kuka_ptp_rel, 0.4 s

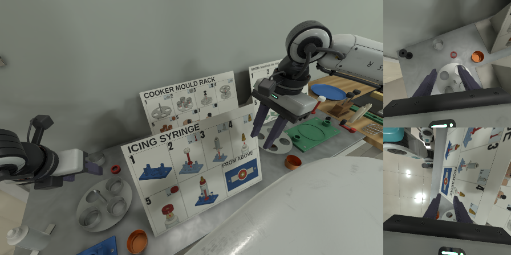R joints 84 99 -69 133 -79 100 -47, 274 -394 1019, 0 1 -100, 99 -14 0, 40. L joints 108 29 -119 107 -103 53 64, 519 79 936, 38 -14 -91, -35 -94 0, 68. Torso joints 387. Base. Camera 137 -47 1360, 59 -41 -69, -57 -82 0

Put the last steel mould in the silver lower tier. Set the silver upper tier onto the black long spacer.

R: PTP_REL {A1 -1.19, A2 7.18, A3 -7.08, A4 -12.80, A5 -5.55, A6 -5.37, A7 -20.64}
L: PTP_REL {A1 -5.70, A2 -8.82, A3 1.76, A4 -21.95, A5 5.43, A6 -1.18, A7 -7.87}
